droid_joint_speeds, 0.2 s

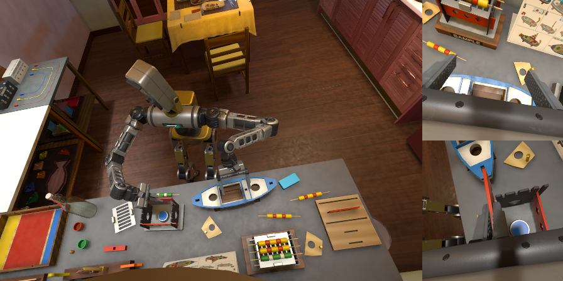R joints 73 21 -51 79 -82 89 -45, 495 -2 205, -11 66 -75, 99 16 0, 4. L joints 96 83 -67 127 -110 93 60, 426 378 285, 64 24 -73, 34 -94 0, 110. Torso joints 404. Base. Camera 725 452 1226, -49 -20 -85, -15 98 -15

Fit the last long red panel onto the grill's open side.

[-0.19, 0.05, -0.03, 0.06, -0.07, -0.16, -0.13, 1.00, 0.00, 0.00, 0.00, 0.00, 0.00, 0.00, 0.00, 0.00, 0.000, 0.000, 0.000, 0.00]
